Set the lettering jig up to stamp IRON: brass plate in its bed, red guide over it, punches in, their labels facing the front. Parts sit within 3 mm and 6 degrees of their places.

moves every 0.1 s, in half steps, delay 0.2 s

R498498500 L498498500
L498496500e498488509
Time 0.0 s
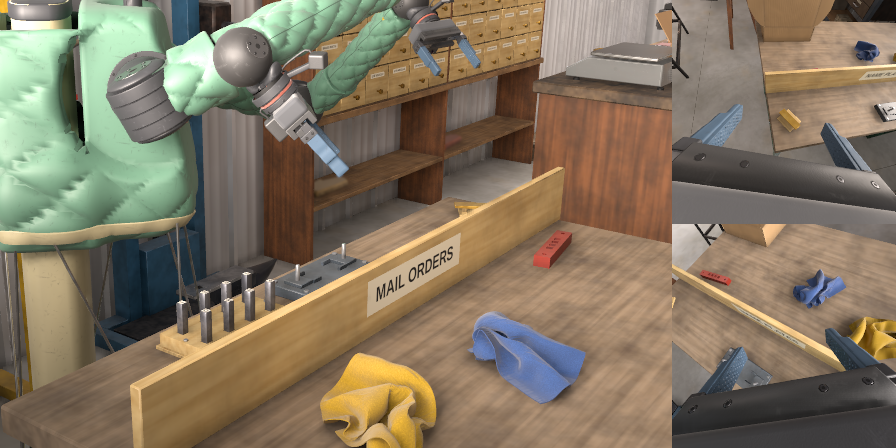C519 R502595600567574505511497401110e530525698 L571588783548563439418507443110e478632887

Le488464529
Le484442540
Le482438541
Le484438536
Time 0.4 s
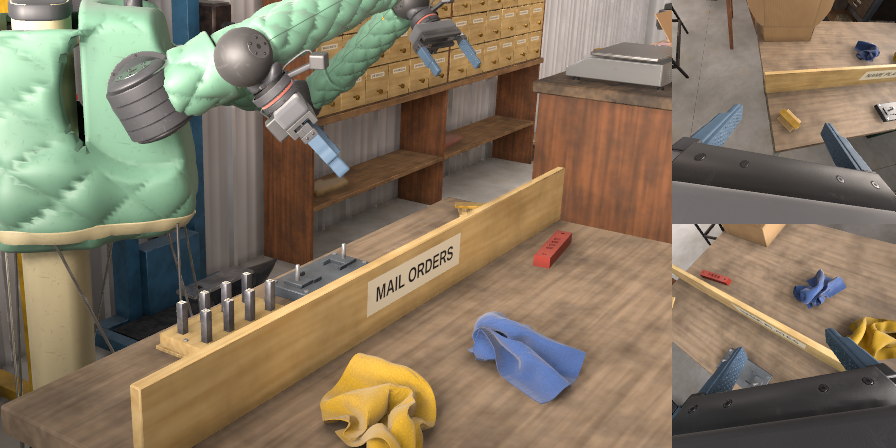C519 R503595601567574505511497401110e530525699 L571588783548563439418507443110e476628890

Le483436534
Le484436530
Le484436528
Le485440524
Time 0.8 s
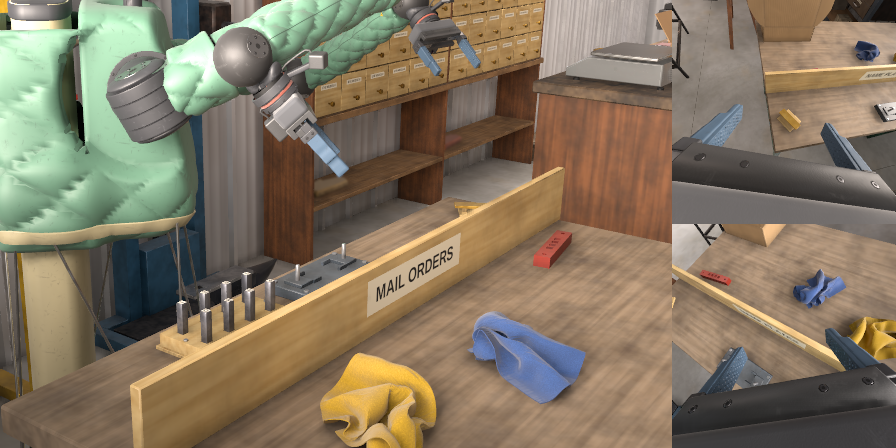C519 R502595601567574505511497401110e531525699 L571588783548563439418507443110e472615899

Le484440522
Le487438517
Le487436515
Re503508516 Le490442510
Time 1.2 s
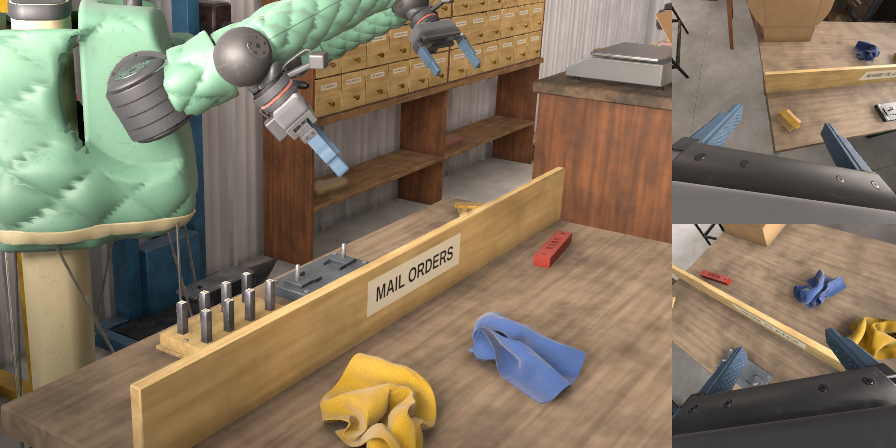C519 R502595601567574505511497401110e531525699 L571588784548563439418507443110e468601905

Re502508516 Le490440508
Le493442504
Le491440504
Le494442499
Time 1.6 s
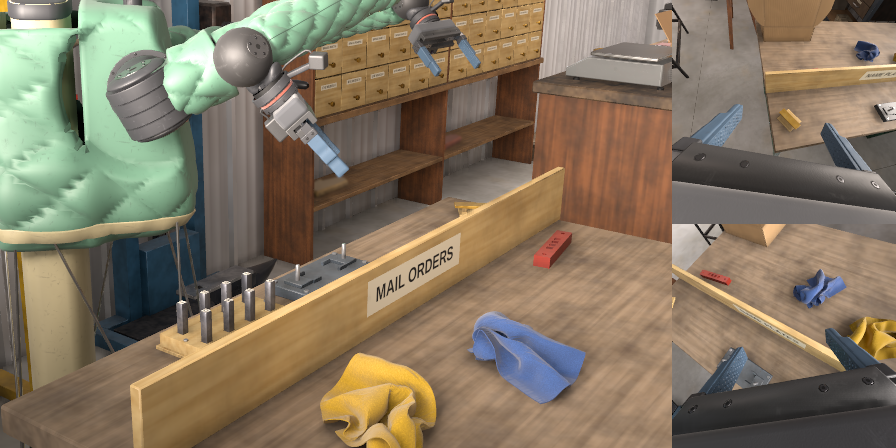C519 R502596601567574505511497401110e531524698 L571588784548563439418507443110e464587908

Le492440500
Le493446497
Le497454495
hold
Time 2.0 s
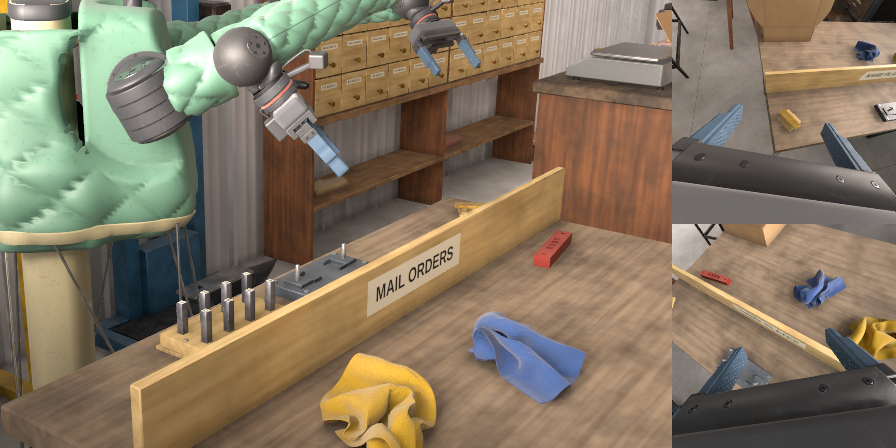C519 R502595601567574505511497401110e530525699 L571588784548563439418507443110e461573909

hold
hold
B499499498
B496495489
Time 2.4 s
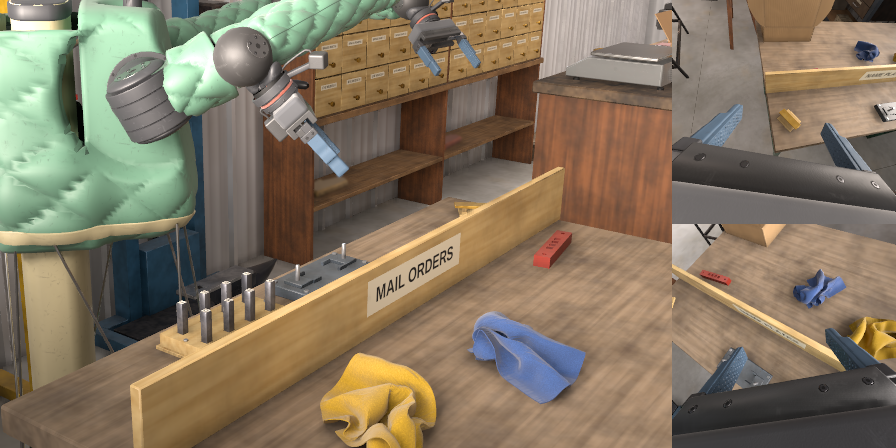C519 R502595601567574505511497401110e530525699 L571588784548563439418507443110e460567909

B490487473
B483479456
B477473442
B474470435
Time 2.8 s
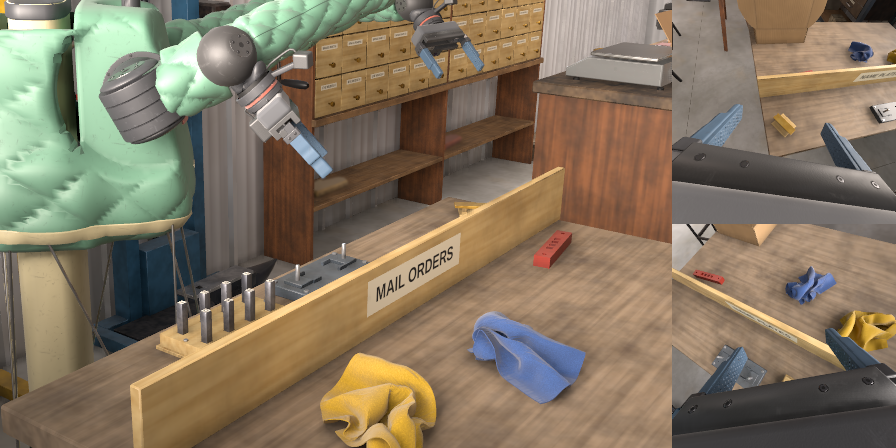C519 R494595592567574501505496400110e528525691 L572589772544563436415506447110e464567904

B474469433
B476471438
B480475447
B486482462
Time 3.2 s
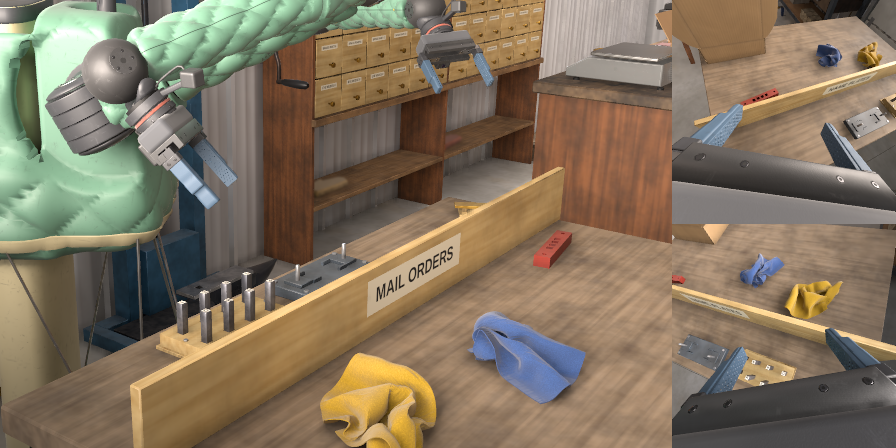C519 R457596558566574489487497401110e510524652 L566588720532563430407507464110e485566873

B492490480
hold
hold
R497496503
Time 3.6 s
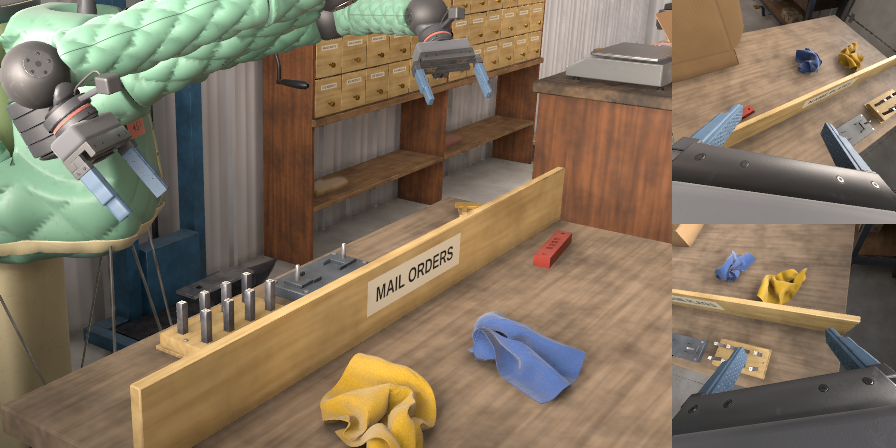C519 R438596545565574483479497402110e496525631 L561588697526563427404507472110e495567852

hold
hold
hold
hold
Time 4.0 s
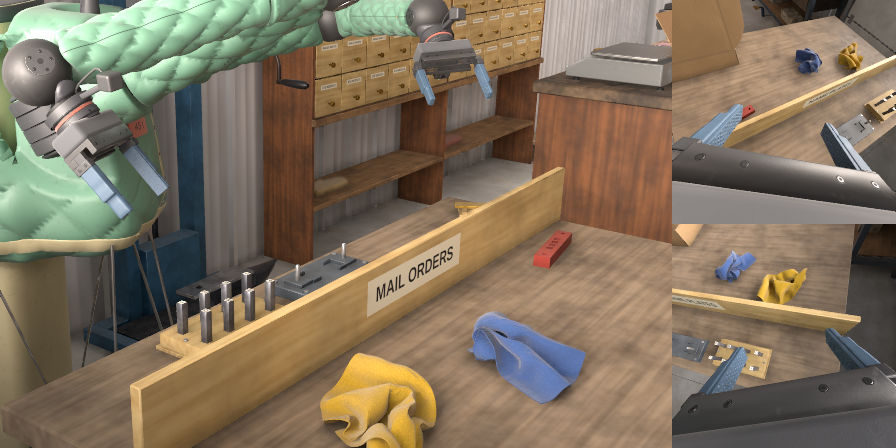C519 R438595546565574483478497402110e495525630 L561588697525563427404507472110e496567852

hold
hold
hold
L501510512500492500460
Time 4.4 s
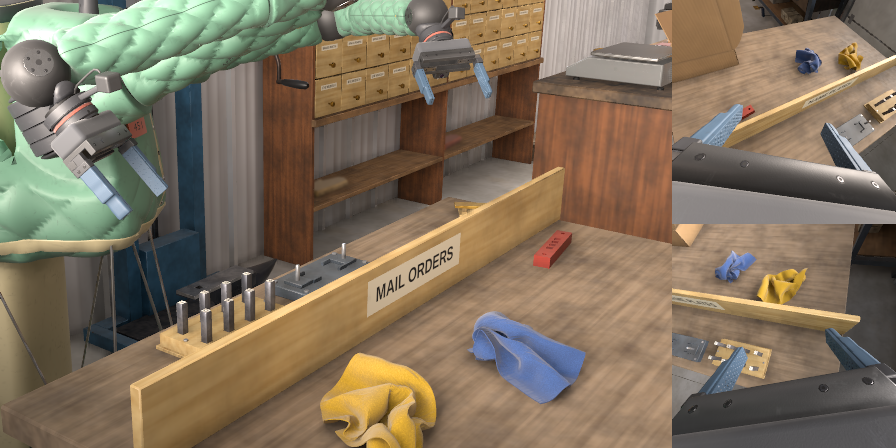C519 R438595546565574483478497402110e495525630 L561588697526563427404507472110e495567852

L502524526502482502460
L506542544502472502460
L510550553502466502479
L511558559503462503500
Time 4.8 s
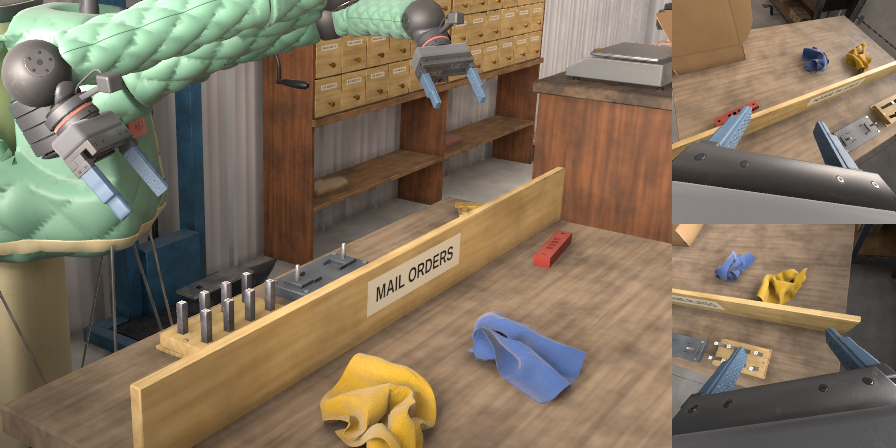C519 R438595546565574483478497402110e495525630 L562592701531564430407506464076e494567854

L511560561503460503500
L511560559501460504500e484516522
L511558559501462504500e487518517
L510558561503460503500e491526514
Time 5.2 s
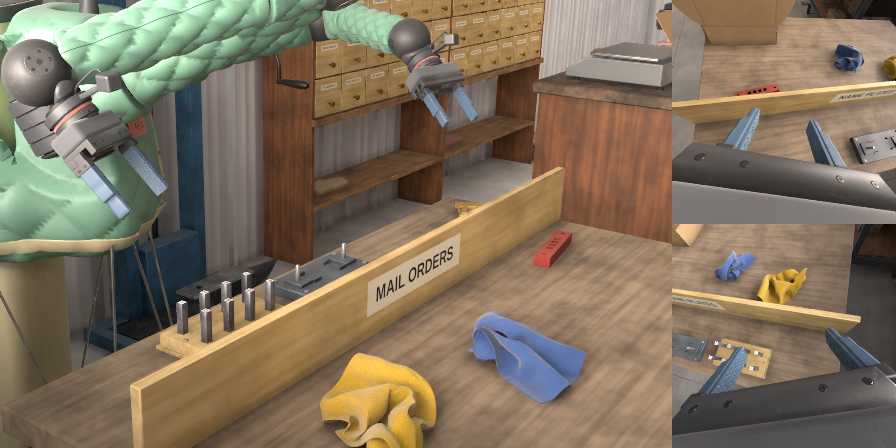C519 R438595546565574483478497402110e495525630 L564603712545565439417505444066e489568861

L508560562503460503500e494530510
L509558559501462504500e494526510
L508560562501462506500
L507558560501460504500
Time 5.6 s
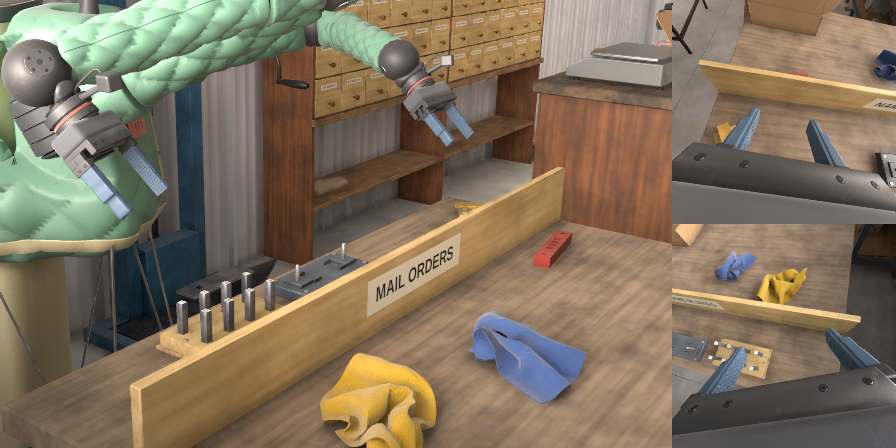C519 R438595546565574483478497402110e495525630 L567615724558567455436504423066e485572865

L508558562501460504500
L507558560501462504500
L507556560499462504500e500524502
L505558558499462504500
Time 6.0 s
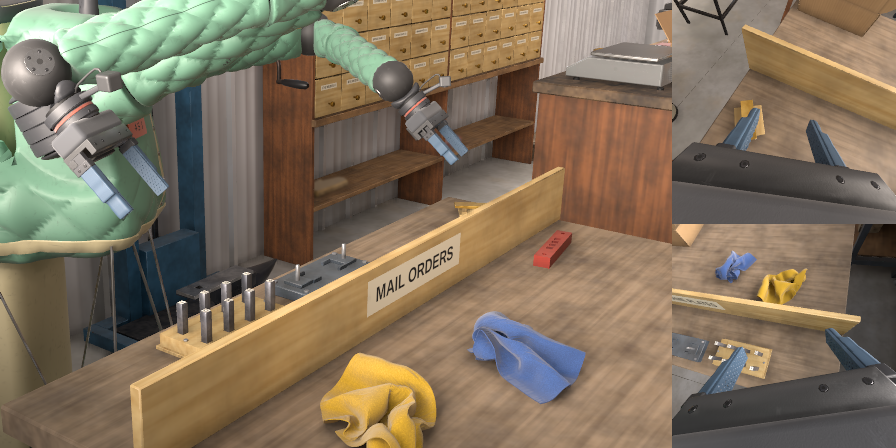C519 R438595546565574483478497402110e495525630 L569630739567570474463502407066e483579868

L504550554499464504500
L502542545500472502500
L503526530500480502500
L501514514
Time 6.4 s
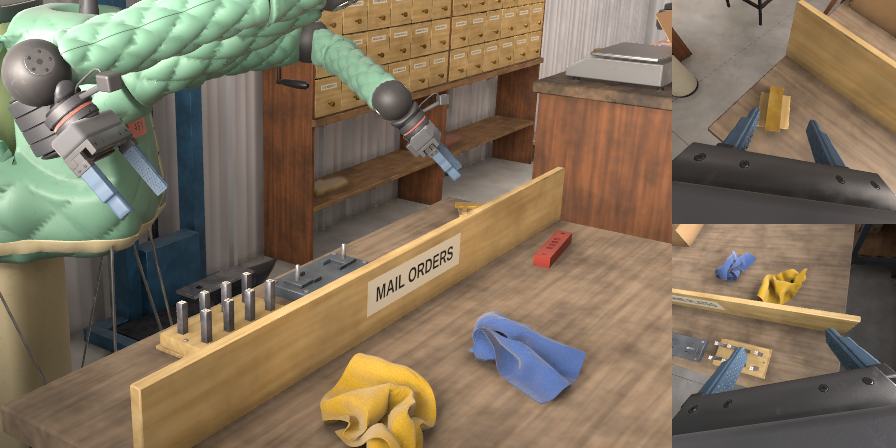C519 R438595546565574483478497402110e495525630 L570642751569572491488500401066e481584870

L499502504500496500500
hold
hold
hold
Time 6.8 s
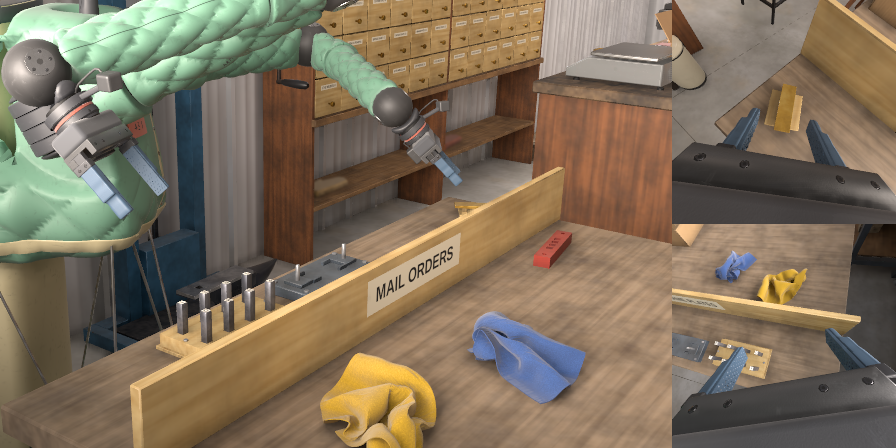C519 R438595546565574483478497402110e495525630 L571645754569572496495500400066e481586870

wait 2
L497494497
hold
L497494497
L497496497
hold
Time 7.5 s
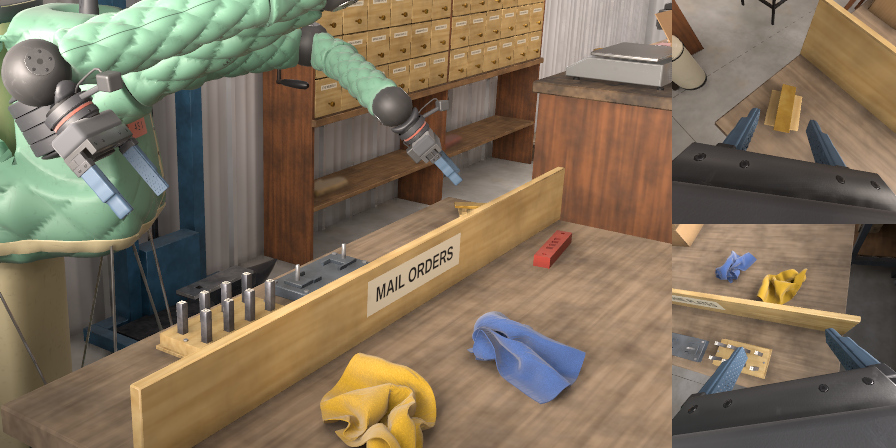C519 R438595546565574483478497402110e495525630 L571644754570572496494500400066e481586870

L498498498500500500488
L507506496
L523516495
L535528492e525510476
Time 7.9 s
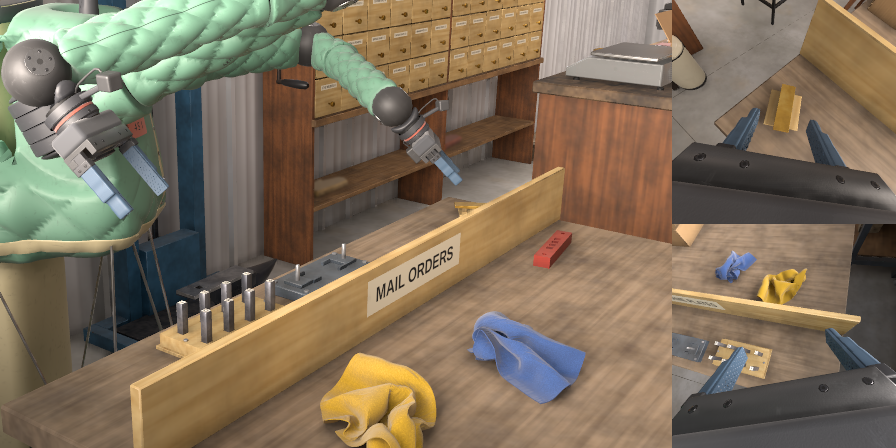C519 R438595546565574483478497402110e495525630 L571644754569572496494500400066e481586870

L539536491e530514471
L533538491e527514474
L525536492e521522477
L515528495e516520482
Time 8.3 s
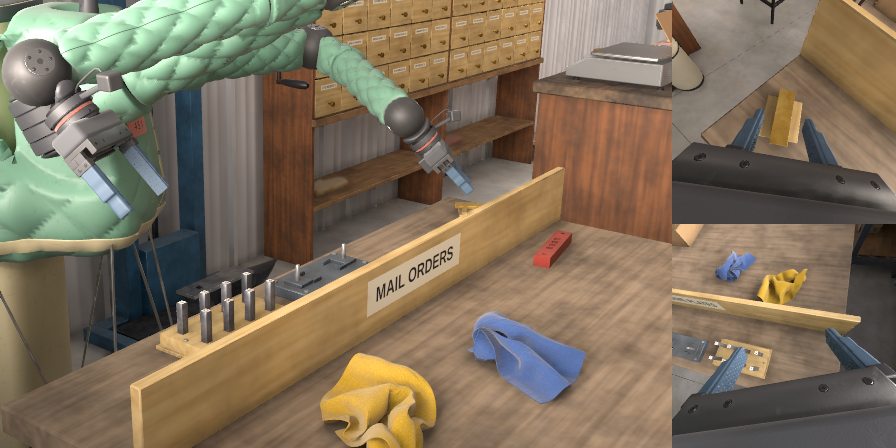C519 R438595546565574483478497402110e496525630 L577650753569572496494500400054e485587867

L510526498e513514487
Re507512515 L504518499e510512490
hold
hold
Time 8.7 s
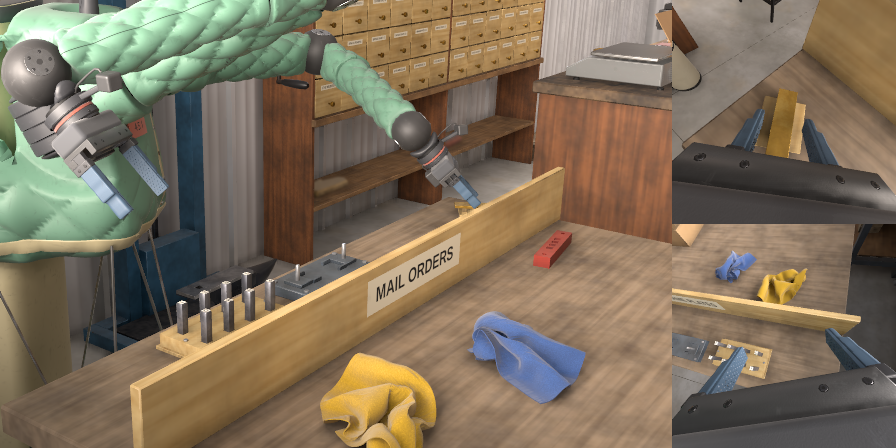C519 R438596546565574483478497402110e495525630 L582658752569572496494500400054e487590864

L498498498502502500460
L498496498502502500460
L498496498500500500460
L498496500500500500465
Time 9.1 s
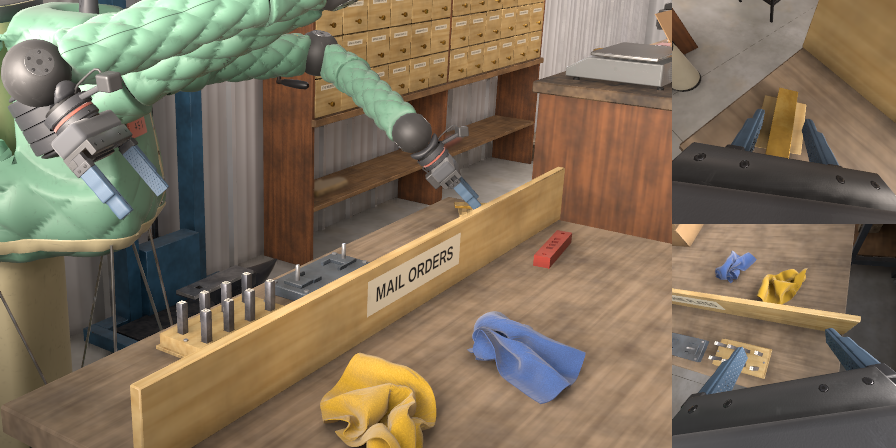C519 R438595546565574483478497402110e495524630 L582658752569572496494500400054e487591864

L500496500500500500500
hold
L498496498
hold
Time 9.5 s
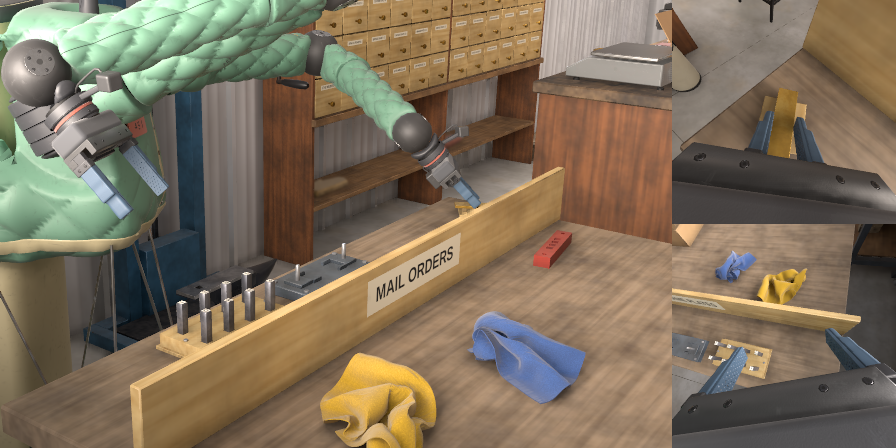C519 R438595546565574483478497402110e495524630 L582658752569572496494500400029e487591864

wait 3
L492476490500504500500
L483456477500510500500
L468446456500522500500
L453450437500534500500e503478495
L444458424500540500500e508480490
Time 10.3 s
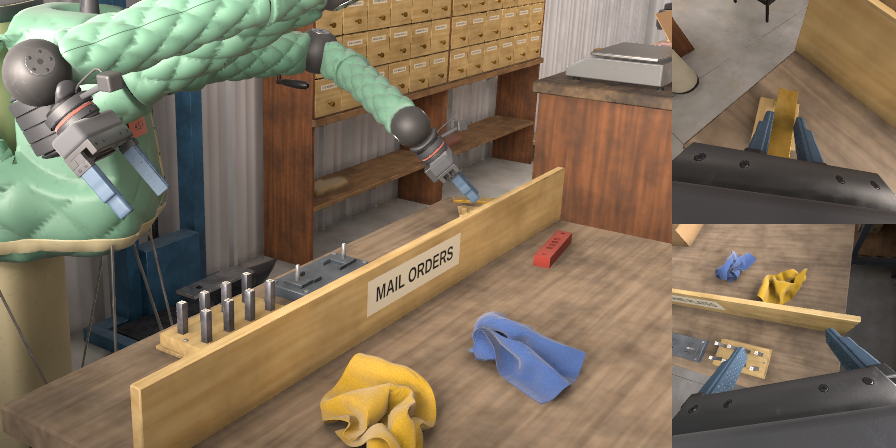C519 R438595546565574483478497402110e495524630 L580653749569572493489500401029e487590864

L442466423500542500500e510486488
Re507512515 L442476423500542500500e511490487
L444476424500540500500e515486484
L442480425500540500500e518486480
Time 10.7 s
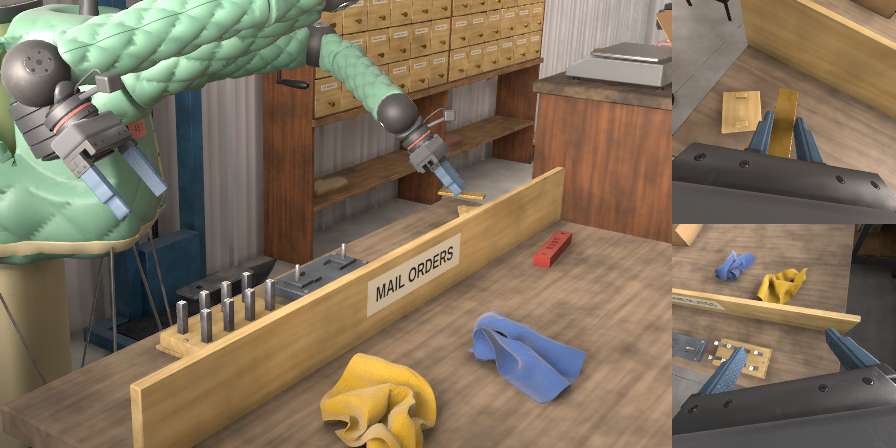C519 R438596546565574483478497402110e495525630 L569646734564572474462501408029e487585864

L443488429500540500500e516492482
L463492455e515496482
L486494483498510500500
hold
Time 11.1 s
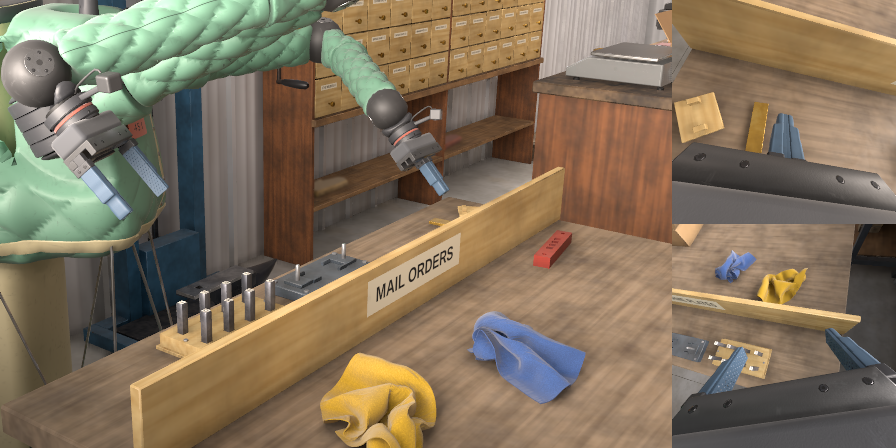C519 R438595546565574483478497402110e495525630 L558643720555572457438501422000e490582861

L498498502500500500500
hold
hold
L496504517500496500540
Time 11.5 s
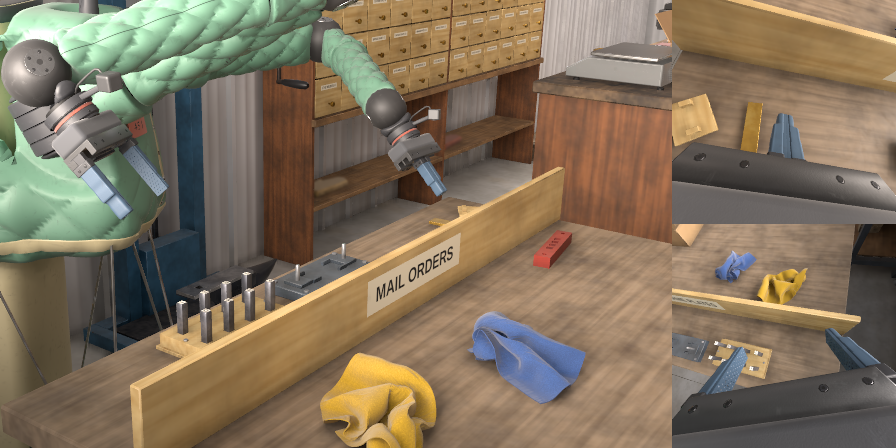C519 R438595546565574483478497402110e495525630 L558643719554572456437500422000e490582861

L494510538500492500540
L493516561500488500540
L493518569500484500540e465518536
L493518561500486500532e470514529
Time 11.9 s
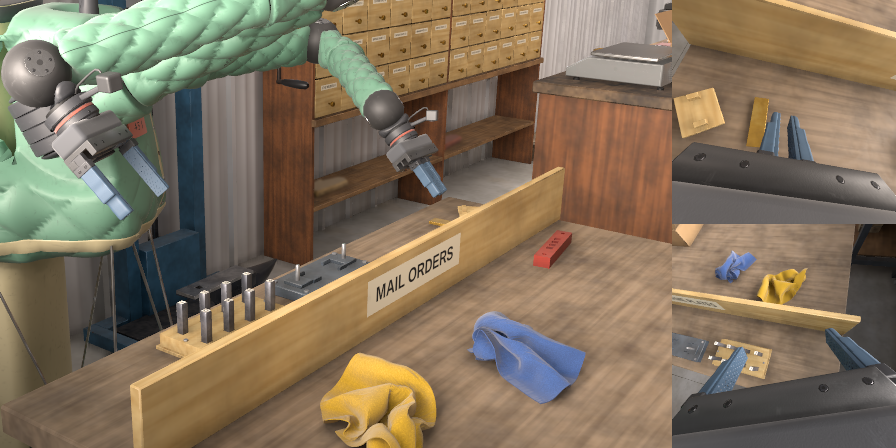C519 R438595546565574483478497402110e495525630 L557644722555572458439500421012e488583864

L495514542500490500500e480506521
L496506519e493506506
L497498505
hold
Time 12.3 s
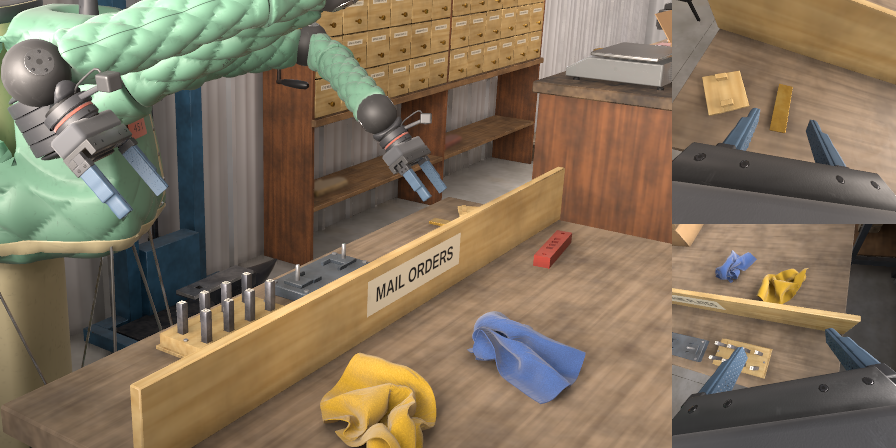C519 R438595546565574483478497402110e495525630 L556648735559572463447500415066e480586871

L500492498
hold
hold
hold
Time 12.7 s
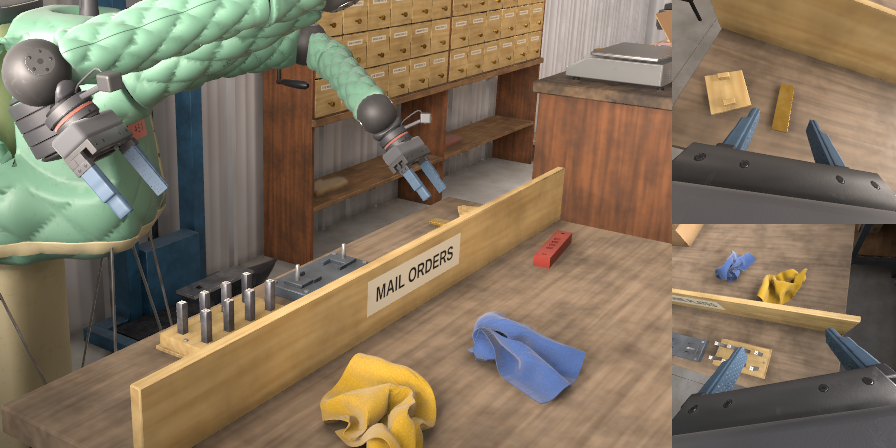C519 R438595546565574483478497402110e495525631 L556648736559572463447500415066e480586871

L510508490500500500488
L525522482
L534532476
L534536476500500498500
L526536480e530516471
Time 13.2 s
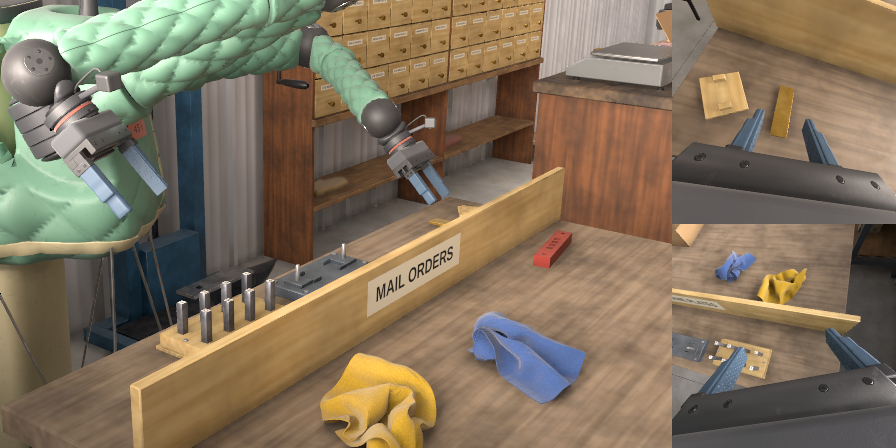C519 R438595546565574483478497402110e495525631 L559651734559572463447500415054e482587869

L517534486e522516479
L512528489
L507524492
L503512497
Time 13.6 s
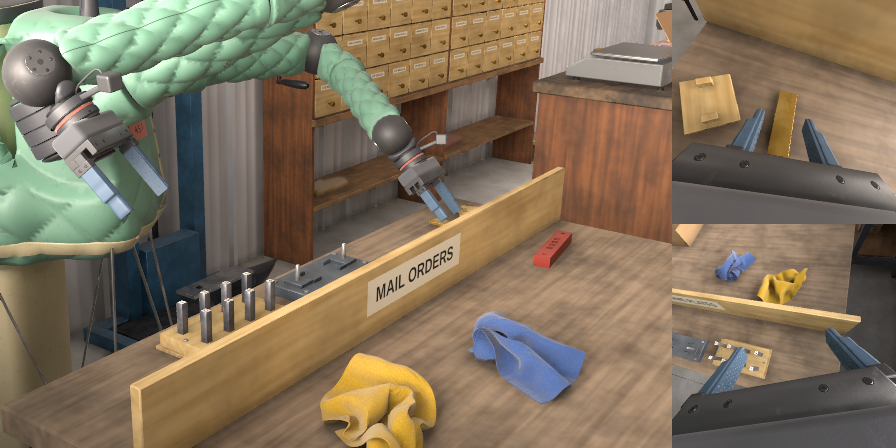C519 R438595546565574483478497402110e495525631 L565660730559572463447500415054e487590865

hold
hold
L498496498500500500460
L498498498500500500460
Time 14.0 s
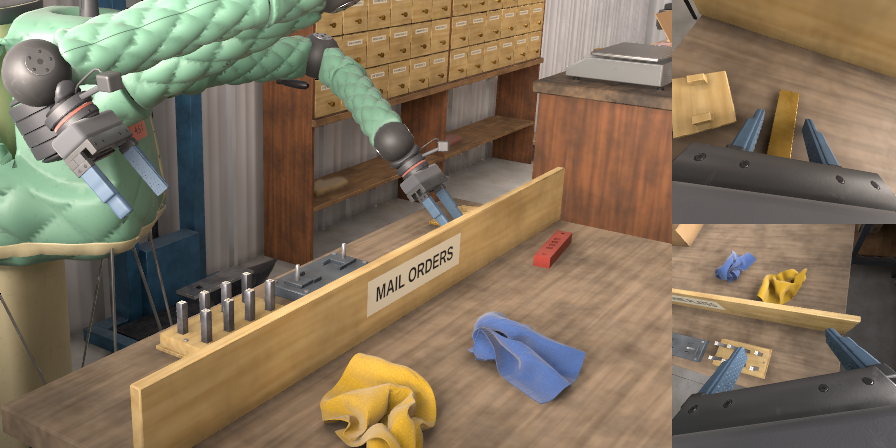C519 R438595546565574483478497402110e495525631 L566662729559572463447500415054e488593863

L498498498500500500460
L498498498500500500471
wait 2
Re510502508 L492478492500504500500e507484492
L483456479500510500500e507472494
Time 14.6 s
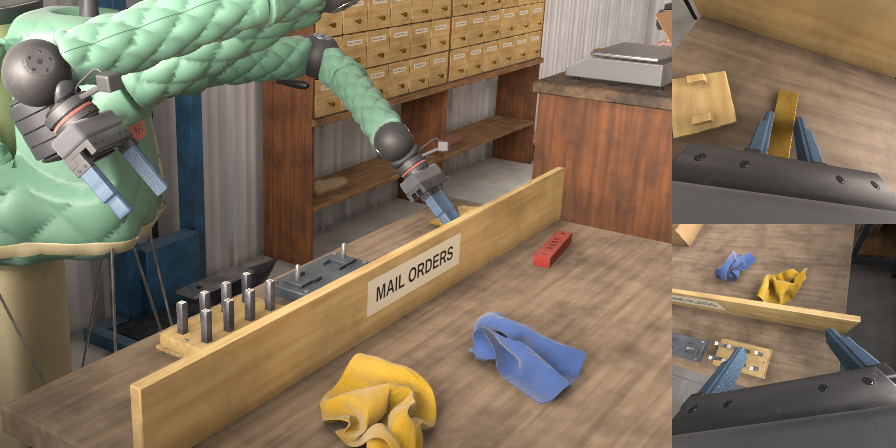C519 R438595546565574483478497402110e495525631 L566662729559572463447500415029e488593863

Re510504510 L466444456500522500500e511466487
L449452438500532500500e516470482
L443456427500538500500e521468477
L440464423500540500500e526468470
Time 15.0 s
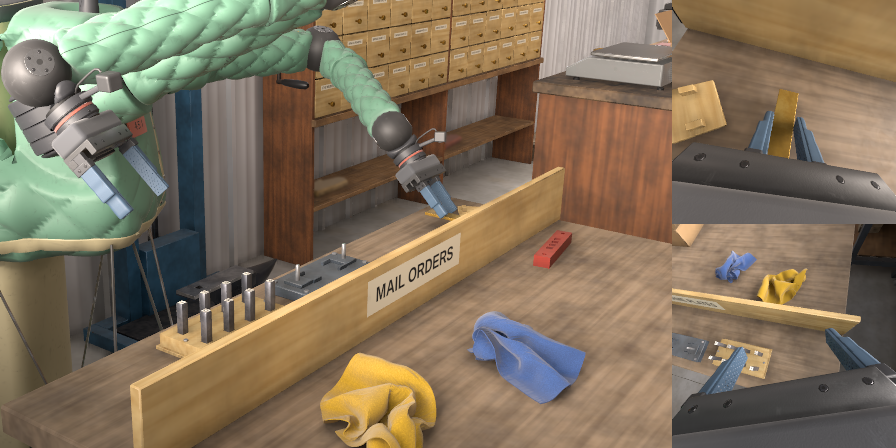C519 R438595546565574483478497402110e495524630 L563656725556572459441500419029e489588863

L438468424500540500500e529472463
L436470426500540500500e527472465
L436470426500540500500e531468456
L439474428500540500500e533468454
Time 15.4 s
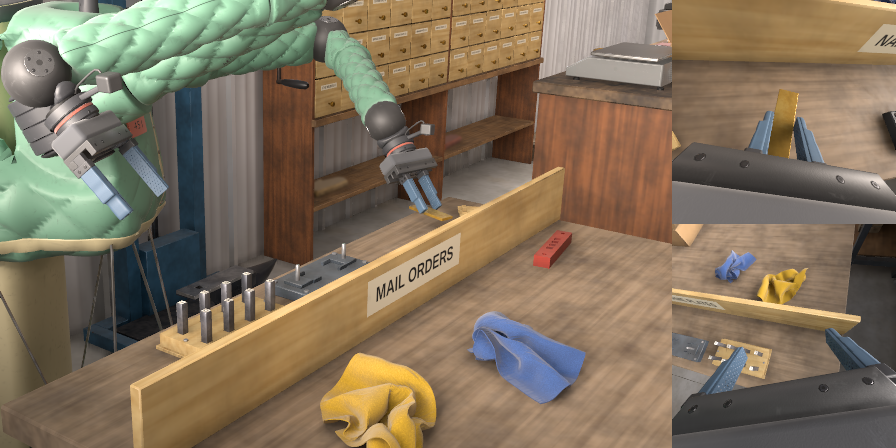C519 R438595546565574483478497402110e496524630 L551649710543572445421500438029e493581858

L436480424500540500500e536472449
L436484426500540500500e535480447
L437486430498540500500e533480446
L437488430498540500500
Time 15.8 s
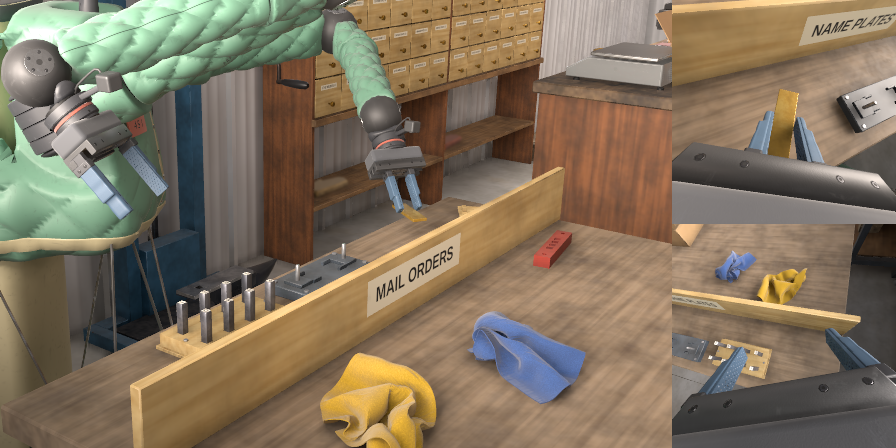C519 R438595546565574483478497402110e496524630 L537644693523572435406500466029e499574850

L435490428500540500500
L435492430500540500500
L436496432500540500500
L435498430498540500500e538532430
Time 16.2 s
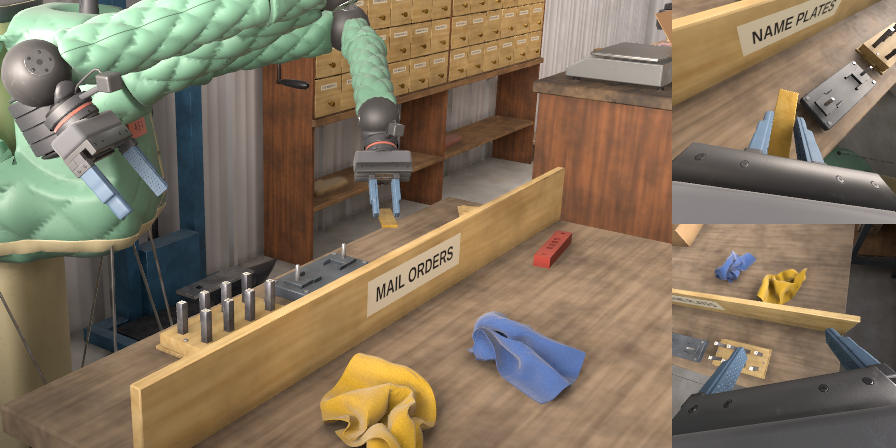C519 R438595546565574483478497402110e495524630 L526643680506572431400500491029e505571839

L435498430498540500500e537540428
L438496434500538498500
L439496438500538500500
L441496439500536500500
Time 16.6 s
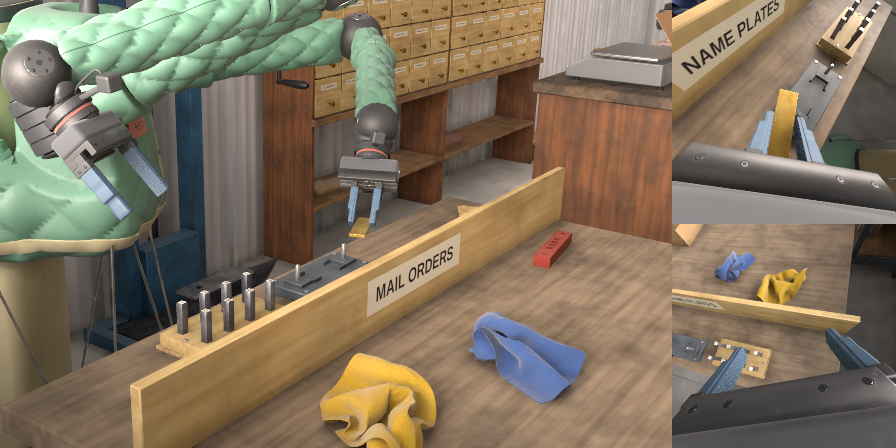C519 R438595546565574483478497402110e495524630 L512642664484572432403500523029e513575825

L447500446498532500500
L453500453498530500500
L464502465500524500500
L469504470500518500500
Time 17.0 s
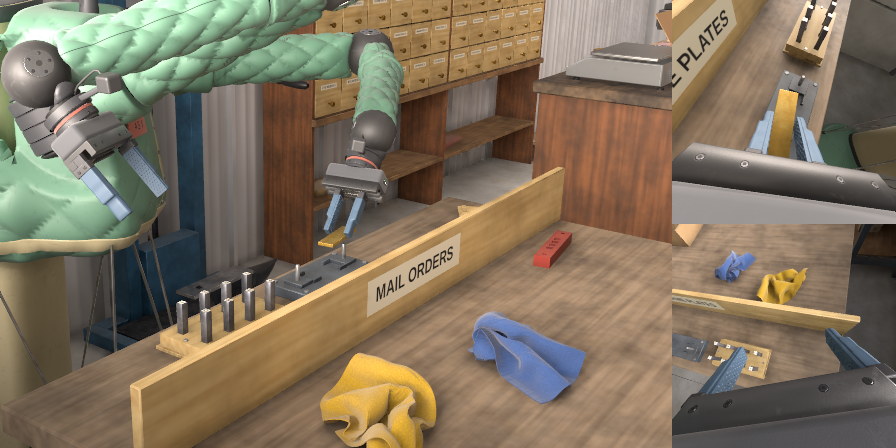C519 R438596545565574483478497402110e495524630 L501643651468572438411500546029e519583811

L477506479500512500500
L485508489500508500500
L493504495
L496500499498502500500
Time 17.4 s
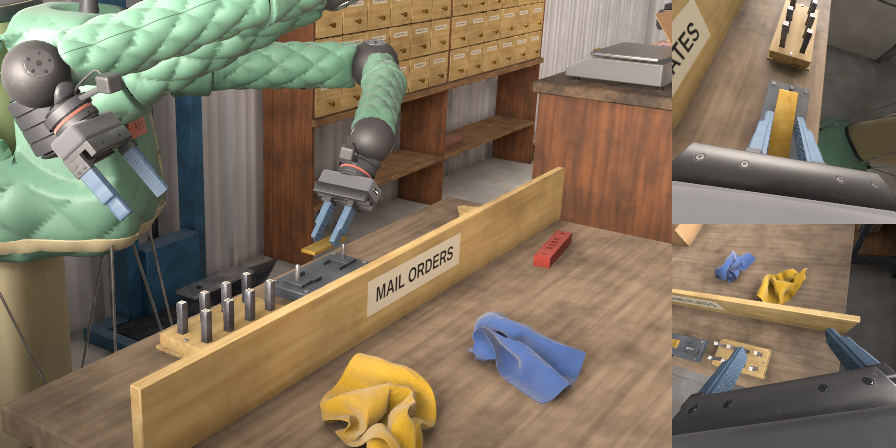C519 R438596545565574483478497402110e495524630 L496644645460572443418500557029e521588802

hold
hold
hold
hold
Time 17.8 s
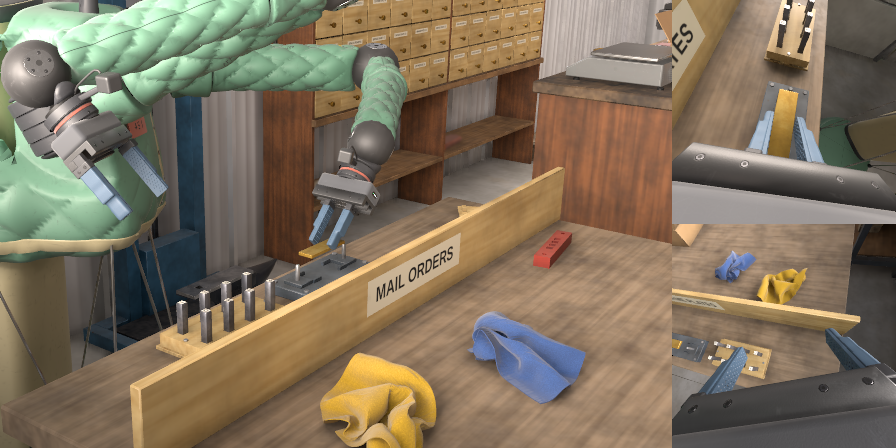C519 R438595546565574483478497402110e495524630 L495645645459571443418500558029e522589801

hold
L499496506
hold
L497496507
Le501500496
hold
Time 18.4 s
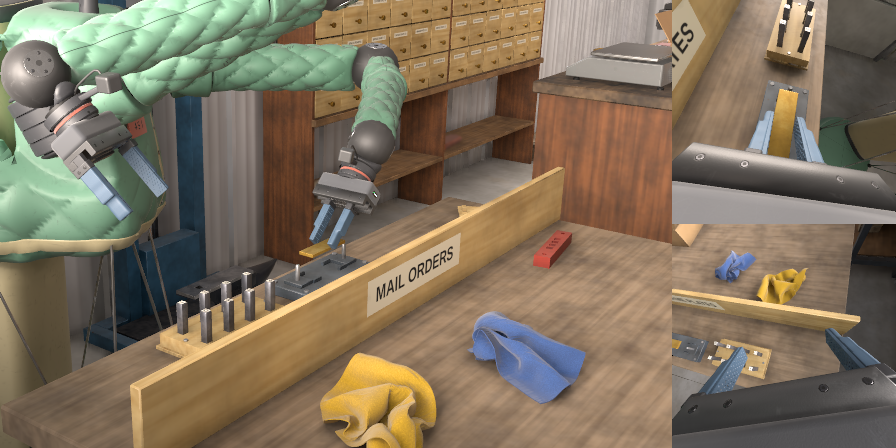C519 R438595546565574483478497402110e495524630 L495645645459571443418500558029e522589801

hold
hold
hold
L498498502
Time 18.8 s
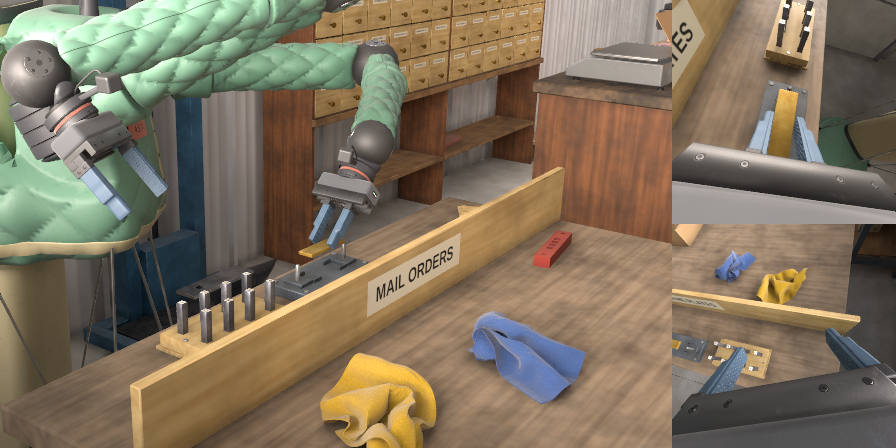C519 R438595545565574483478497402110e495525631 L495645645459571443418500558029e522588801

hold
hold
L499510504503500495500
L500532510510500492500
L500542510512500491500
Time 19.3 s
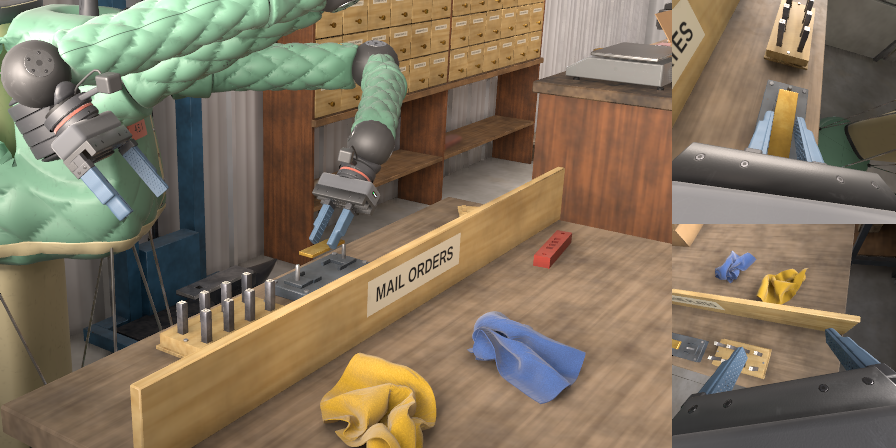C519 R438596546565574483478497402110e495525631 L495645645459571443418500558029e522588801

L500540510509500494500
L497530505505502495500
L496518499
L492506492500500500500
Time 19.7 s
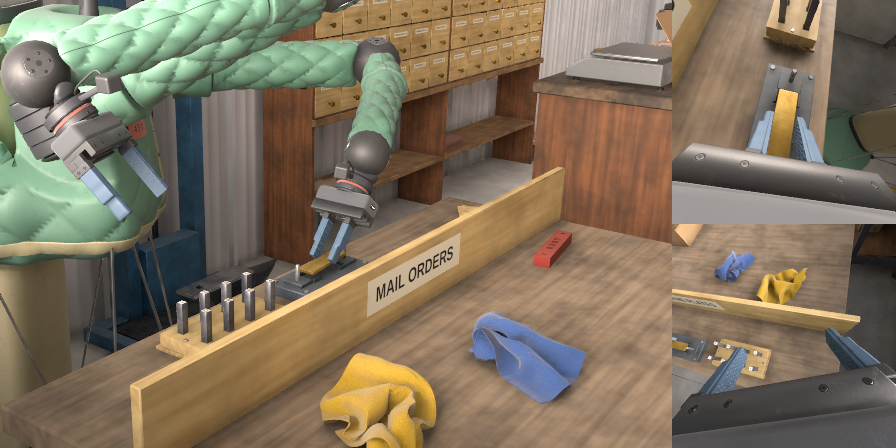C519 R438596545565574483478497402110e495525630 L496653647463577448418500558029e522586799

L490502492
L493500495495500503500
L495502497489500507500
L496504501488500509500
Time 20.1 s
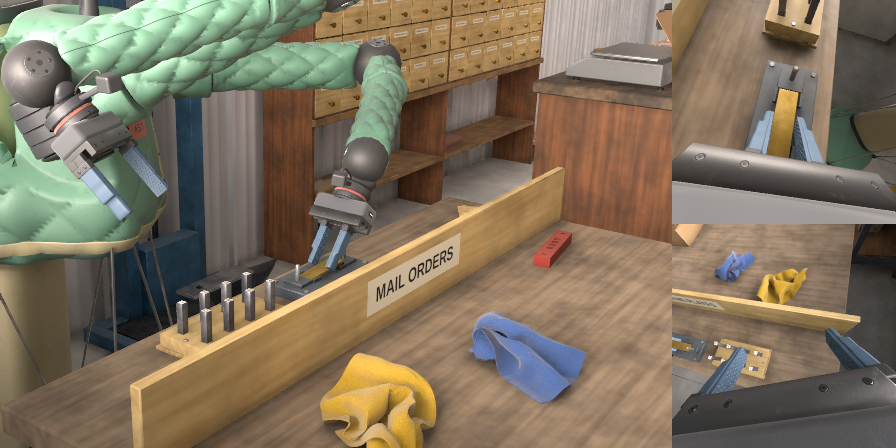C519 R438595546565574483478497402110e495525631 L495656646464578449419500558029e523587797

L498504502489500507500
L498502502
hold
hold
